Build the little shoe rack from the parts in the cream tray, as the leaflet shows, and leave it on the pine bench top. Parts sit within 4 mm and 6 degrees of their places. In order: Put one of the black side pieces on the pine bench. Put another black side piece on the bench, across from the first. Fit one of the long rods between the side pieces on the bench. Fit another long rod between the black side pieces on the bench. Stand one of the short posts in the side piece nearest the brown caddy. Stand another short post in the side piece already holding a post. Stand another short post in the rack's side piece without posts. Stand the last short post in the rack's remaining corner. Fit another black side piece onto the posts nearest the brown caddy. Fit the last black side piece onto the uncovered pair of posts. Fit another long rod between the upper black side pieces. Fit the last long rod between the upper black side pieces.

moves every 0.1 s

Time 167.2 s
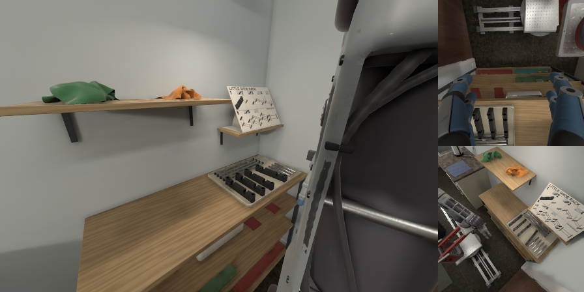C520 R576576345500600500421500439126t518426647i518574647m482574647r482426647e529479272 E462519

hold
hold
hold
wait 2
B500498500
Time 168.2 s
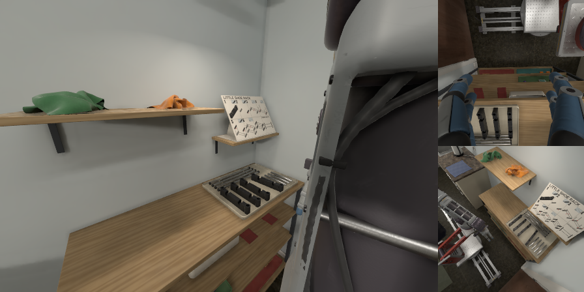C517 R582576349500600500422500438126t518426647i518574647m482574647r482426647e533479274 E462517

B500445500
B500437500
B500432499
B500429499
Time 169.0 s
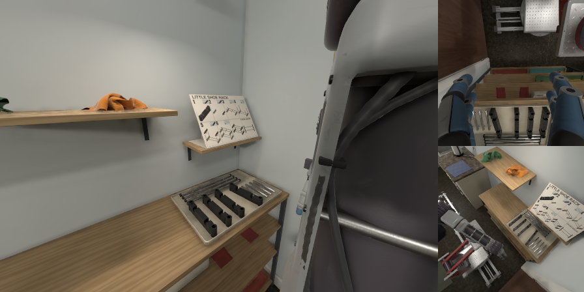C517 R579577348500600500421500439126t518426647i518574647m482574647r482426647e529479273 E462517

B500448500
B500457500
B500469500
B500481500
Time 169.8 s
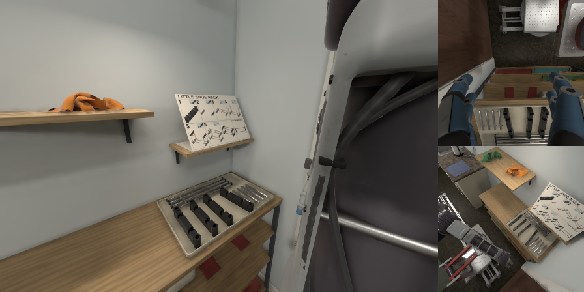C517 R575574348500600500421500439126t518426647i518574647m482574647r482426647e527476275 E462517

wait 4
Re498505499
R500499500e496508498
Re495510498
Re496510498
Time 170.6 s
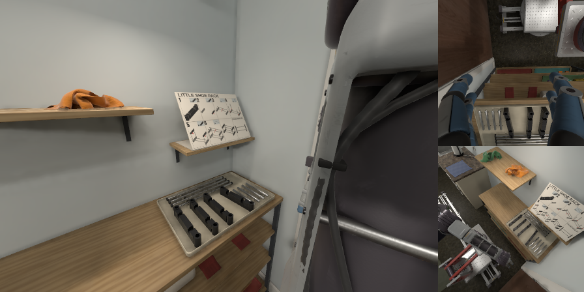C517 R573575341500600500421500438126t518426647i518574647m482574647r482426647e524479268 E462517

Re495511498
Re495513498
Re494515498
Re494516499
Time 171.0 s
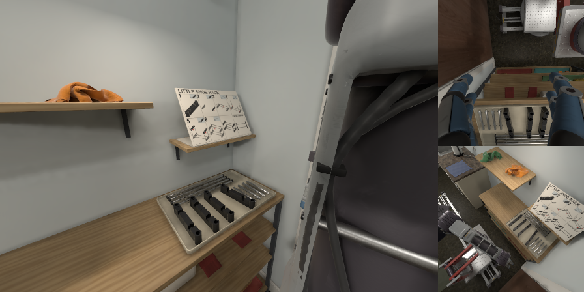C517 R579569346500600500421500439126t518426647i518574647m482574647r482426647e528479272 E462517

Re494518499
R501499500e494519499
Re494520499
Re494521499
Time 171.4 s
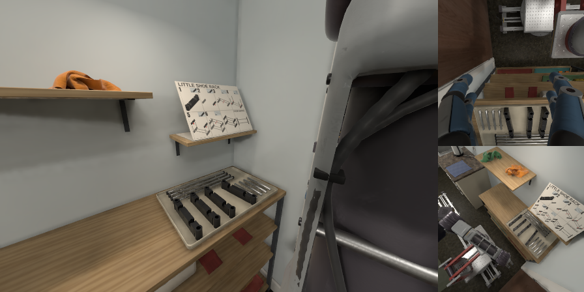C517 R578564341500600501421500438126t518426647i518574647m482574647r482426647e525482267 E462517

Re495522499
Re495523499
Re496523500
Re497523500
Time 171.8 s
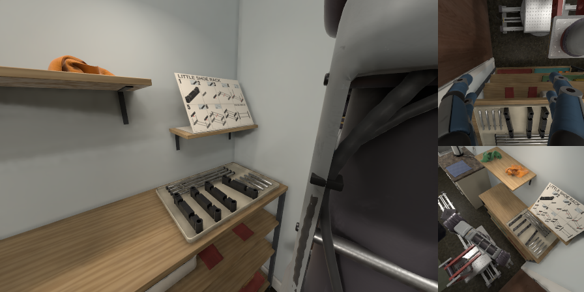C517 R578548341500600500422500437126t518426647i518574647m482574647r482426647e524474265 E462517

Re497523500
Re498523500
R500500501e499523501
Re500523501
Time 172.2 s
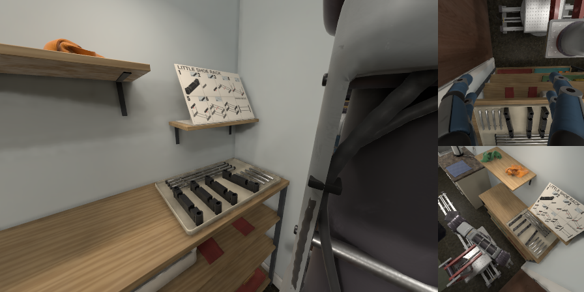C517 R578543343500600501422500438126t518426647i518574647m482574647r482426647e523479267 E462517

Re500523501
Re501523501
Re501523501
Re502523502
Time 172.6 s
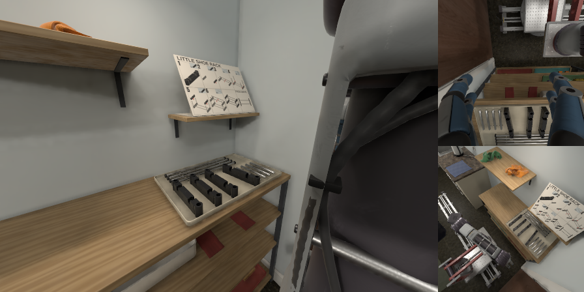C517 R580535342500600501422500437126t518426647i518574647m482574647r482426647e525480267 E462517

Re503523502
Re503523502
Re504523502
Re505523502
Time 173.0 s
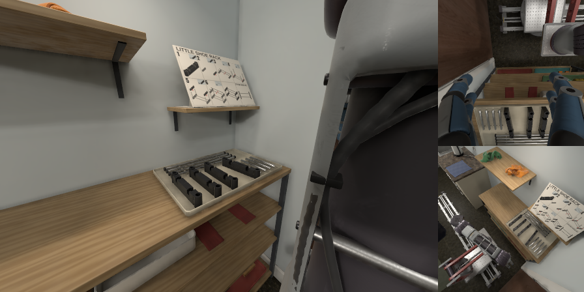C517 R578522341500600500421500439126t518426647i518574647m482574647r482426647e524477267 E462517

Re506523503
Re506523503
R500501501e507522503
Re506519503
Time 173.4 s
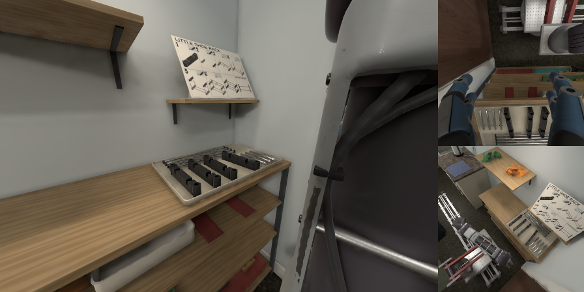C517 R579515342500600500422500438126t518426647i518574647m482574647r482426647e527478269 E462517

Re505515502
Re504513502
R501501500e504511502
Re504510502
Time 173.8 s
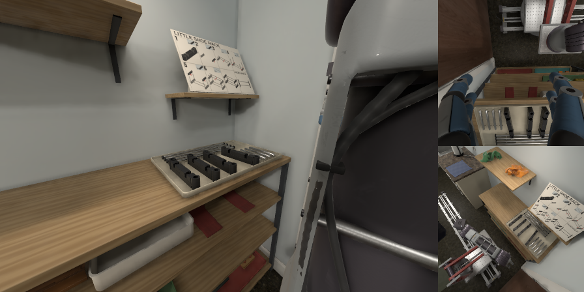C517 R577511341500600500421500438126t518426647i518574647m482574647r482426647e527480269 E462517

hold
R500501500e502507501
Re502506500
hold
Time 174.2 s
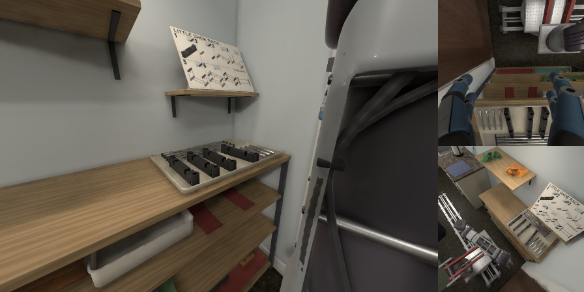C517 R577507345500600500421500438126t518426647i518574647m482574647r482426647e528478273 E462517

hold
hold
hold
E506500
E526501
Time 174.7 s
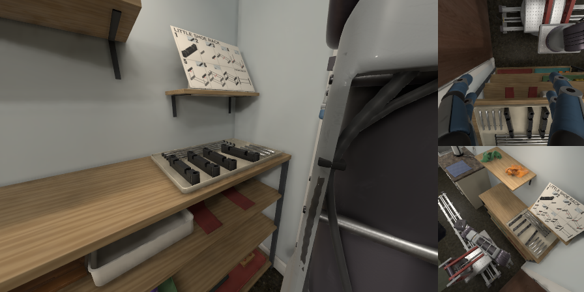C517 R578506344500600500421500438126t518426647i518574647m482574647r482426647e528478273 E462517

E558501
E594502
E621503
E631503
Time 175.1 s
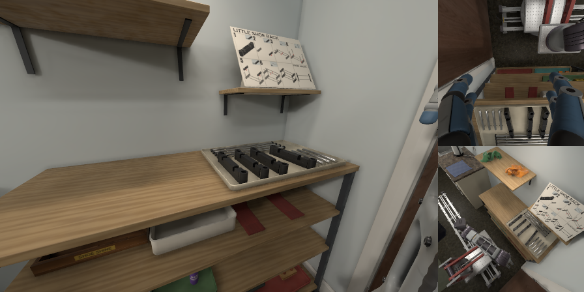C518 R609506315500600500407500464126t518426647i518574647m482574647r482426647e541478261 E483517

E623503
E598502
E561501
hold
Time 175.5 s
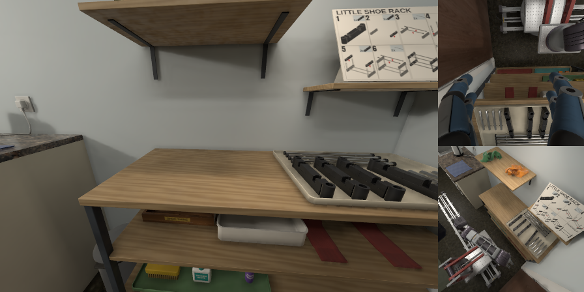C518 R638509260500600500400500506126t518426647i518574647m482574647r482426647e553480240 E506518

hold
hold
hold
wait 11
R499501504500504501500t500502500i500498500m500498500r500502500
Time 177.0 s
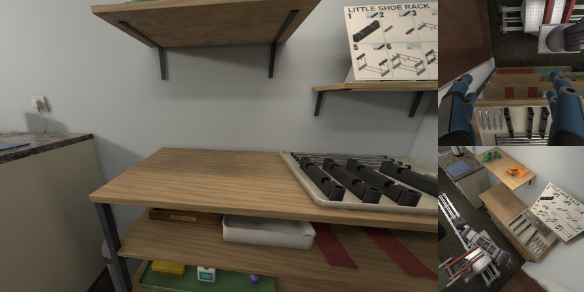C518 R639509255500600500401500510126t518426647i518574647m482574647r482426647e554480238 E507518

R499503508500507501500t500505500i500495500m500495500r500505500
R498505512500511502500t500508500i500492500m500492500r500508500
R498506514500514502500t500510500i500490500m500490500r500510500
R497507518501517503500t500510500i500490500m500490500r500510500
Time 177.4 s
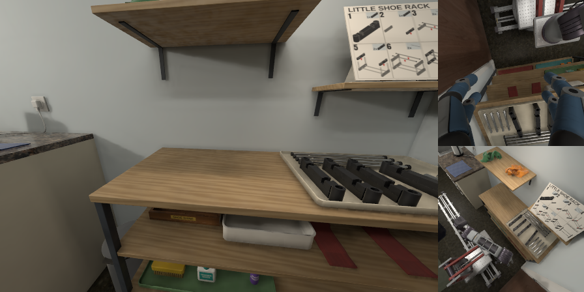C518 R638511260498600500404498527111t518437647i518563647m482563647r482437647e555480238 E507518

R497508520501519503500t500508500i500489500m500489500r500511500
R497508520500520503500t500506500i500489500m500489500r500511500
R497508520500520503500t500505500i500489500m500489500r500511500
R497508521501519503500t500506500i500489500m500489500r500511500
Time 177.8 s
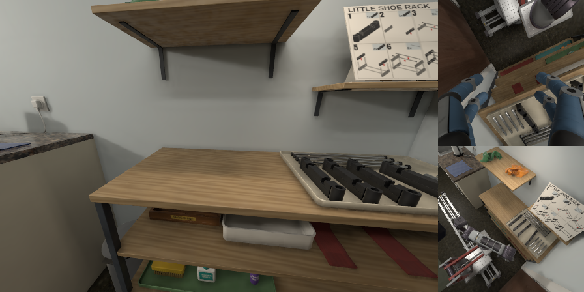C518 R637514268494600502415494552089t518445647i518550647m482550647r482450647e556480239 E507518

R497508521501519504500t500507499i500489495m500489495r500511495
R497508521501520504500t500508500i500489491m500489491r500511491
R497508520501520503500t500508499i500490487m500490487r500510487
R496508520501520503500t500509495i500490488m500490488r500510488
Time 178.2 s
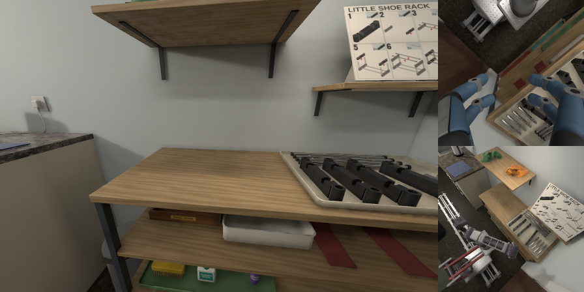C518 R635517276490599505432489573064t518455646i518535636m482535636r482465636e558481240 E507518

R496509520500519503500t500509491i500490492m500490492r500510492
R497509521501519504500t500509488i500496496m500496496r500504496
R497508521501520503500t500509489i500497499m500497499r500503499
R497508520501520503500t500509493i500496500m500496500r500504500
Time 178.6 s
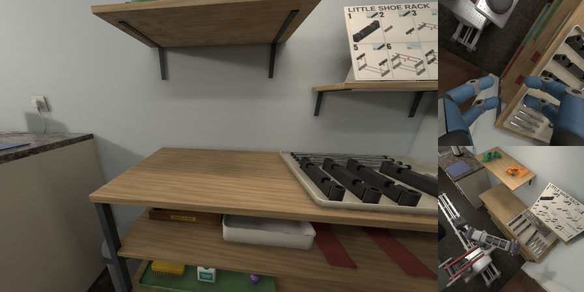C518 R634520285487599509456486588044t518468633i518528631m482528631r482472631e559481241 E507518

R496508520500520503500t500508497
R497508520501520503500t500499503i500496499m500496499r500504499
R496508520501519503500t500505500i500486494m500486494r500514494
R496508520501519503500t500497499i500500501m500500501r500500501
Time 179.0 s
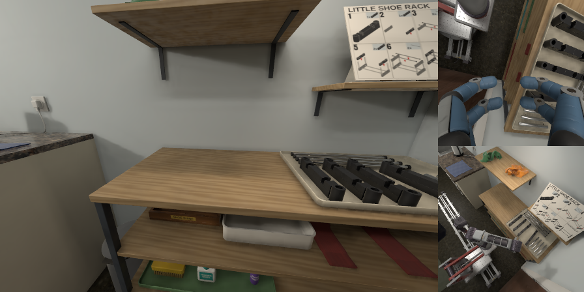C518 R632523293486598513481484597030t518473632i518519628m482519628r482481628e560481242 E507518

R497508520500520504500t500501498i500503502m500503502r500497502
R497508520501520504500t500502498i500504502m500504502r500496502
R497508520501520503500t500504499i500503500m500503500r500497500
R496508520501519503500i500502500m500502500r500498500
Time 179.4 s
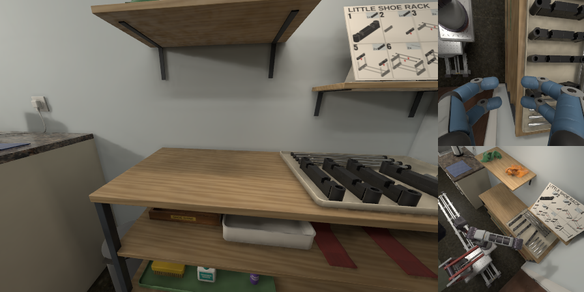C518 R631527301486597518510484598033t518475630i518524630m482524630r482476630e561481243 E507518

R496508521501519503500
R497508521501520503500
R496508520500520503500
R496508520500520503500
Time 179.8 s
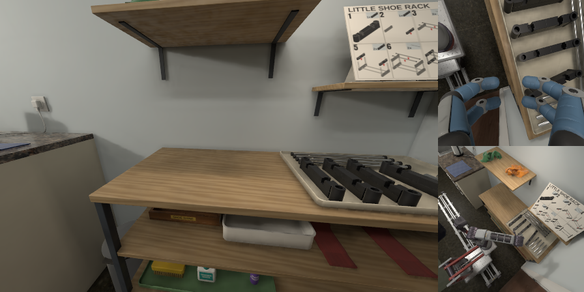C518 R629530309487597522537485592034t518475630i518525630m482525630r482475630e561481244 E507518

R496508520501519503500
R496508520501519503500
R496508520501520503500
R497508521501520503500
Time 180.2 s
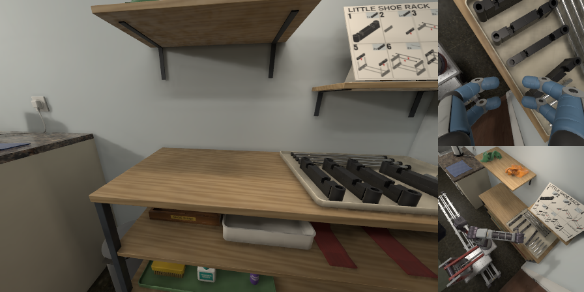C518 R628533318489596526561486578034t518475630i518525630m482525630r482475630e561481245 E507518

R496507521501520503500
R496508520501519503500
R496508520501519503500
R497508520501520503500
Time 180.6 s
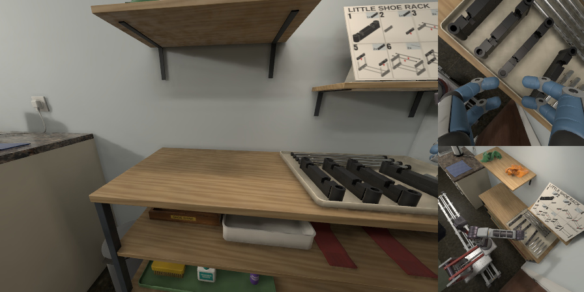C518 R626536326492595529580488559034t518475630i518525630m482525630r482475630e561481246 E507518

R496508521501520504500
R496508520501520504500
R496509520500519503500
R496508520500519503500
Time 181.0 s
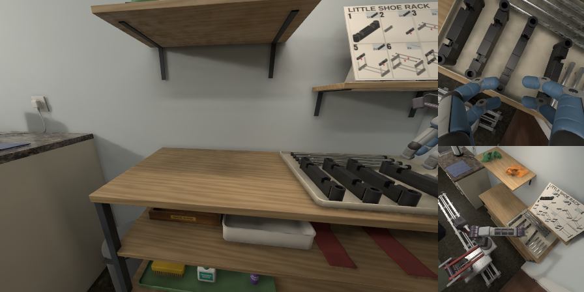C518 R625540334496595531593493535034t518475630i518525630m482525630r482475630e562481248 E507518

R496508521501520503500
R496508521501520503500
R496507520501519503500
R496507519500518503500
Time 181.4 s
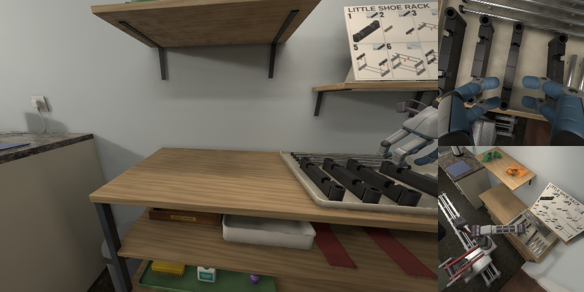C518 R623543342500595532600497508034t518475630i518525630m482525630r482475630e562482251 E507518

R497508518501517503500
R497514518501514502500
R499519517501511501500
R500521515500506501500
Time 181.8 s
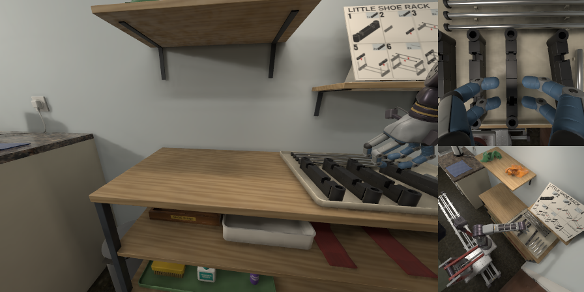C518 R622548349504594533599500490034t518475630i518525630m482525630r482475630e564482254 E507518

R501520511
R500513506
hold
hold
hold
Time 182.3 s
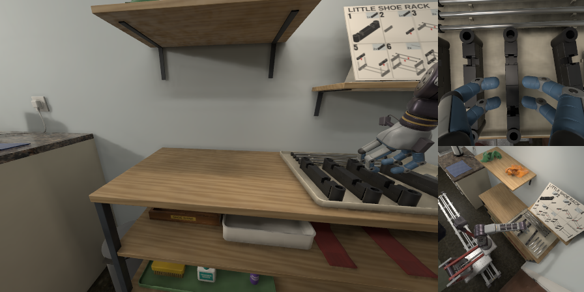C518 R622553352503595532599500489034t518475630i518525630m482525630r482475630e565483257 E507518

R501508500502500500500
R501517501504500499500
R501524501504500499500
R501523502
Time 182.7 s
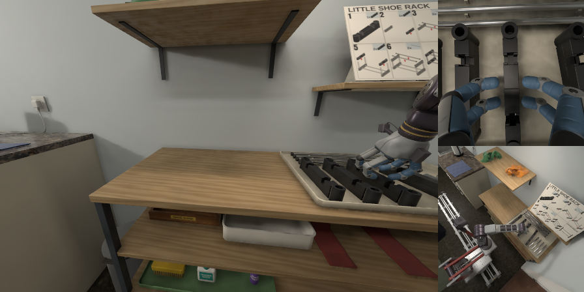C518 R623560352504593536599500489034t518475630i518525630m482525630r482475630e565483256 E507518

R501521503501500500500
R500517503501500500500
R500510501
hold
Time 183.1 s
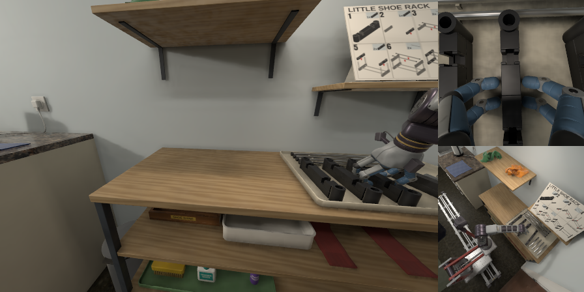C518 R623565353504593537599500489034t518475630i518525630m482525630r482475630e566483258 E507518

R500500500
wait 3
Rt500502500i500498500m500498500r500502500
Rt500505500i500495500m500495500r500505500
hold
Ri500495500m500495500r500505500
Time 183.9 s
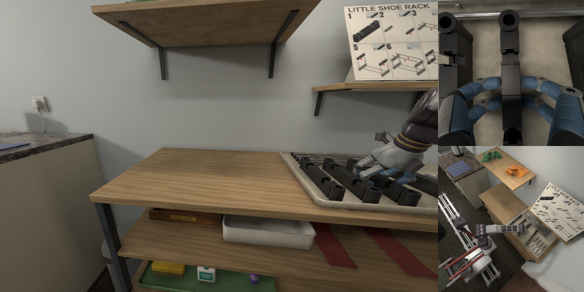C518 R623565353504593537599500489026t518479630i518521630m482521630r482479630e566483258 E507518

Rt500502500i500495500m500495500r500505500
Rt500499500i500498499m500498499r500502499
Rt500502498i500493496m500493496r500507496
Rt500506496i500488493m500488493r500512493
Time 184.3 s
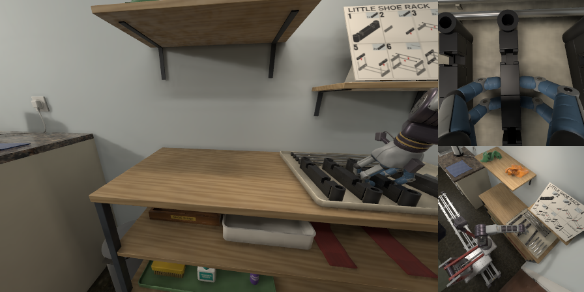C518 R623565353504593537599500489023t518479630i518519630m482519630r482481630e566483258 E507518

R500498500t500508496i500487494m500487493r500514493
R500490500i500489495m500488495r500513494
R500480500
R500468500
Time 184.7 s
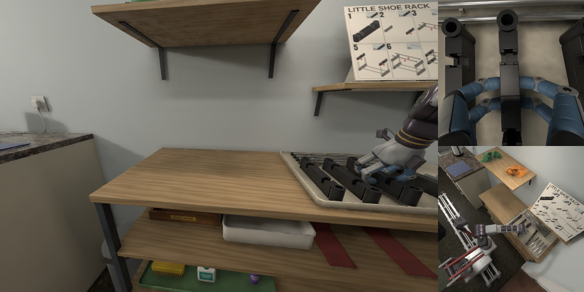C518 R623562353504593537599500489021t518481629i518518629m482518629r482481629e566483257 E507518

R498461501
R485463502
R468471504
R453484505
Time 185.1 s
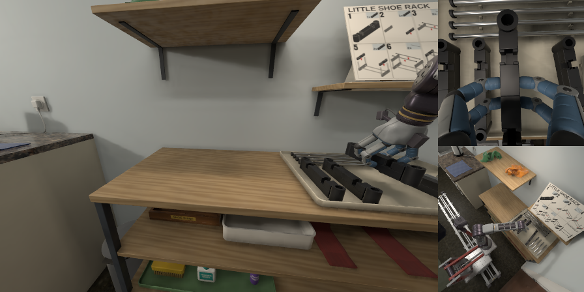C518 R617548354504593537599500489021t518481629i518518629m482518629r482481629e562482253 E507518

R447494506
R443500506
R443500506
R443501506
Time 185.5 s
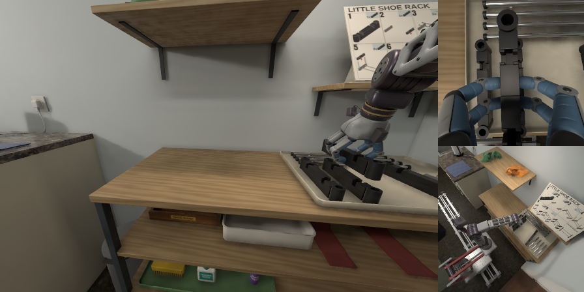C518 R598547355504593537599500489021t518481629i518518629m482518629r482481629e555481247 E507518

R443500506
R443500505
R443500506
R443501506
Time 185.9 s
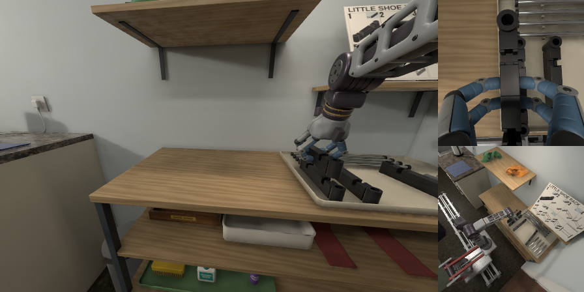C518 R573547357505593537599500489021t518481629i518518629m482518629r482481629e552480243 E507518

R442501506
R443501506
R443501506
R443500506
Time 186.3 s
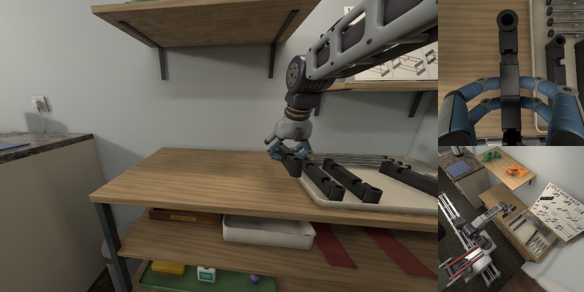C518 R550547360505593537599500489021t518481629i518518629m482518629r482481629e550480243 E507518

R442500506
R443501506
R443501506
R443500506
